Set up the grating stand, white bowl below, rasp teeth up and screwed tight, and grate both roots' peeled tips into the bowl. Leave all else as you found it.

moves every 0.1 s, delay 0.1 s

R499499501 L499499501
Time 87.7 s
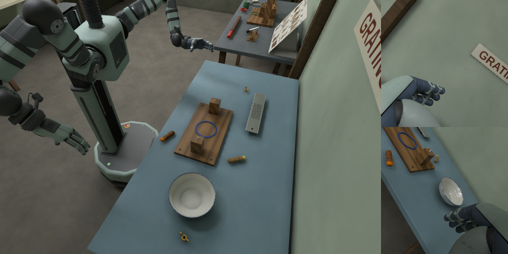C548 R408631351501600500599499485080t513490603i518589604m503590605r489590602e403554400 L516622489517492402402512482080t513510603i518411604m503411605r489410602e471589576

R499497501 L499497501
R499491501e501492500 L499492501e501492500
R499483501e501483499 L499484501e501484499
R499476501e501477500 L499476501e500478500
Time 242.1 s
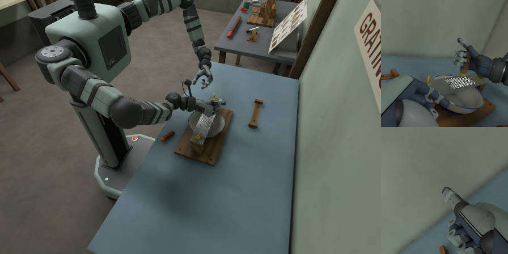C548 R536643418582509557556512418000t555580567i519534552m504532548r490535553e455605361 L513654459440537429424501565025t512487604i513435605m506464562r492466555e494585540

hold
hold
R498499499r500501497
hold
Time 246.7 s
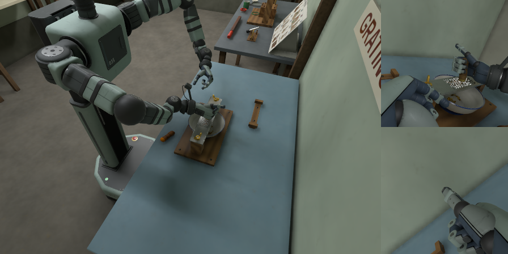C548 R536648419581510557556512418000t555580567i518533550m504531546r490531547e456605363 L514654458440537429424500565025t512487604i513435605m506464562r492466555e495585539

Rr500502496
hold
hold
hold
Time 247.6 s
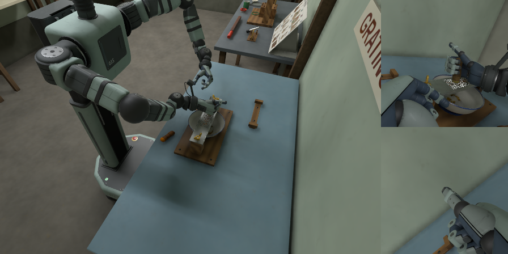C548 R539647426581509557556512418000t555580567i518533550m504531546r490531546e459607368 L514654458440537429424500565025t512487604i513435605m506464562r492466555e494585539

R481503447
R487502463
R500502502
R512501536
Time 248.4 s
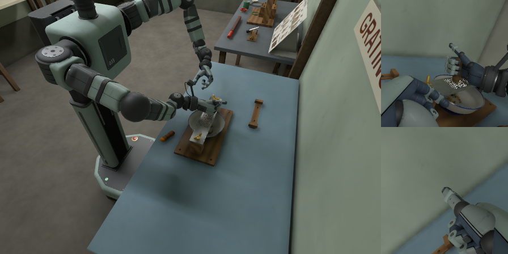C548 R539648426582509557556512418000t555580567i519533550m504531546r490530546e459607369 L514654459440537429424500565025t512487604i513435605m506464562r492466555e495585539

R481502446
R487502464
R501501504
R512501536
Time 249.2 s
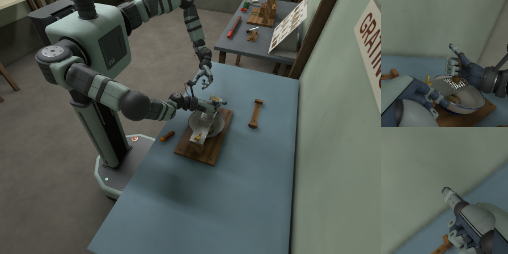C548 R539648426582509557556512418000t555580567i519533550m504531546r490530545e460606369 L514654459440537429424500565025t512487604i513435605m506464562r492466555e495585539

R481502446
R487502463
R501501503
R512500536
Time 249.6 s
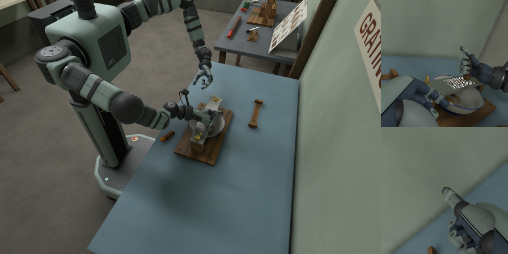C548 R533649411582508557556513418000t555580567i519533550m504531546r490530545e456601361 L513653458440537429424500565025t512487604i513435605m506464562r492466555e495585539

R516500550
R510501533
R497501493
R485501461
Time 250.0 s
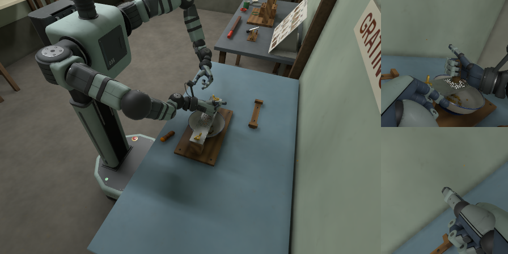C548 R539649426582509557556512418000t555580567i519533550m504531546r490530545e460606370 L514654459440537429424500565025t512487604i513435605m506464562r492466555e495585539

R480501446
R487501464
R501501503
R512501536
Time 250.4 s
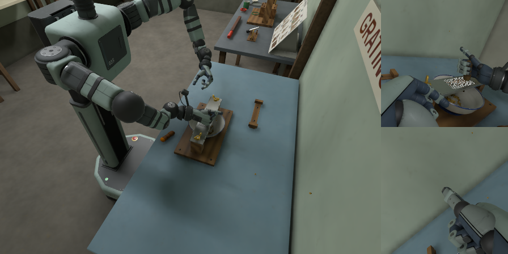C548 R533649411581509557556513418000t555580567i519533550m504531546r490530545e456600362 L513654458440537429424500565025t512487604i513435605m506464562r492466555e495585539

R517500550
R511500532
R496501493
R484501460
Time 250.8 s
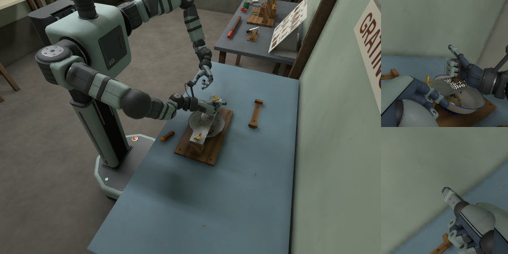C548 R539649426581509557556513418000t555580567i519533550m504531546r490530545e460605370 L514654459440537429424500565025t512487604i513435605m506464562r492466555e495585539

R480501447
R485495460
R496482487
R503476508
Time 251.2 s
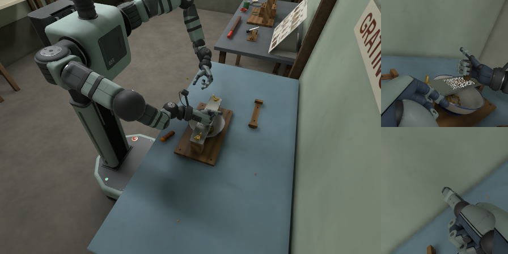C548 R532649410581509557556513418000t555580567i518533550m504531546r490530545e457599362 L514654458440537429424500565025t512487604i513435605m506464562r492466555e495585539

R502483509
hold
hold
hold
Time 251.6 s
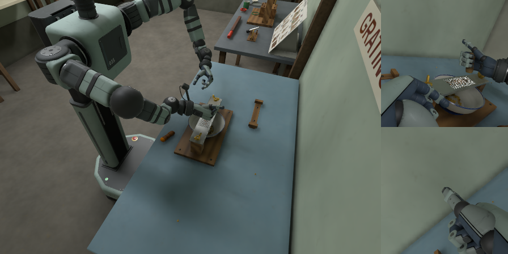C548 R534643413582508557556513418000t555580567i518533550m504531546r490530545e456596361 L514654459440537429424500565025t512487604i513435605m506464562r492466555e494585539

hold
hold
hold
hold
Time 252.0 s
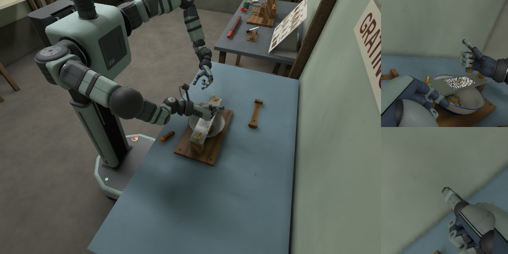C548 R534643412582508557556513418000t555580567i518533550m504531546r490530545e456596361 L514654458440537429424500565025t512487604i513435605m506464562r492466555e494585539

hold
hold
hold
hold
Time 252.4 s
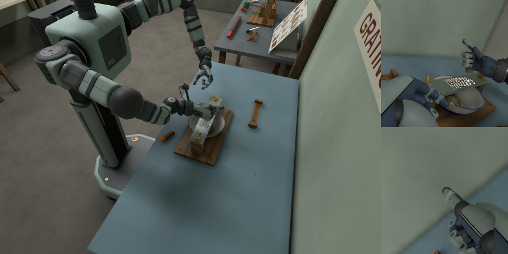C548 R534643413582508557556513418000t555580567i518533550m504531546r490530545e456596361 L514654458440537429424500565025t512487604i513435605m506464562r492466555e494585539

hold
hold
hold
hold
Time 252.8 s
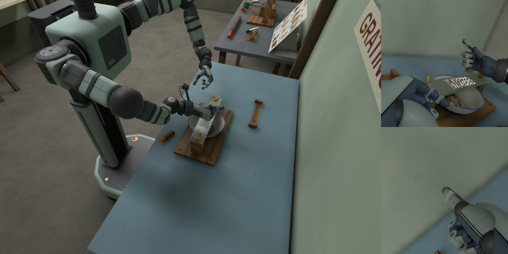C548 R534643413582508557556513418000t555580567i518533550m504531546r490530545e456596361 L514654458440537429424500565025t512487604i513435605m506464562r492466555e494585539

hold
hold
hold
R499476500508496503500 L499498498
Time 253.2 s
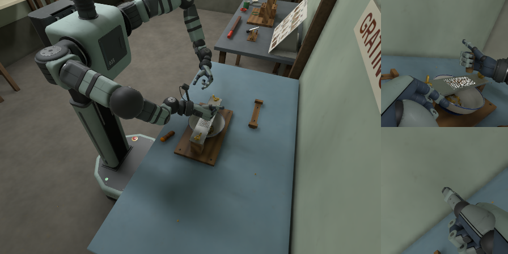C548 R534643413582508557556513418000t555580567i518533550m504531546r490530545e456596361 L514654458440537429424500565025t512487604i513435605m506464562r492466555e494585539

R499452501516491506500 L501495495499500500500
R499440500519489506500 L505485484494497503500
R498446500516489502500 L510476474488493507500
R500453501509490492500 L515469466484491509500
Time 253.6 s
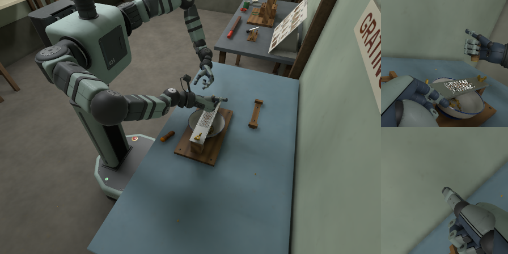C548 R533627413575502566563530428000t555580567i518533550m504531546r490530545e447590349 L515651455441534427423501563025t512487604i513435605m506464562r492466555e495585539

R501461502503491481500 L517466463482490510500
R501465501501493475500 L518465461482490510500
R500466500500494473500 L518464460482489510500
R500467500500494473500 L516464460482489509500
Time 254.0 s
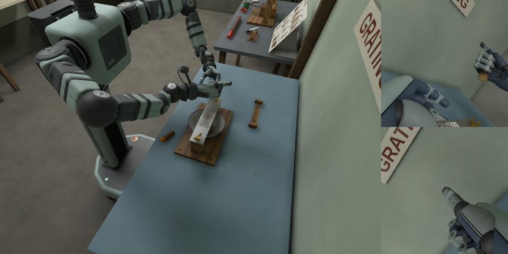C548 R533609414563481575577520440000t555580567i518533550m504531546r490530545e444588346 L522637440448506415415504552025t512487604i513435605m506464562r492466555e498592534

R499469500500494474500e510519509 L516464460482489509500
R499480500500496483500 L516464460482490510500
L515466462483491509500
L508479477489494506500
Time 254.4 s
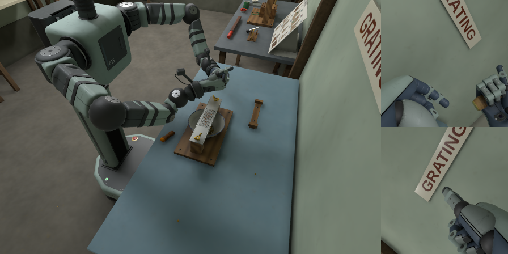C548 R533597415548463580584492446000t555580567i518533550m504531546r490530545e447594349 L530621423463476410407503538025t512487604i513435605m506464562r492466555e502598523

R498500501 L502492492
hold
hold
hold
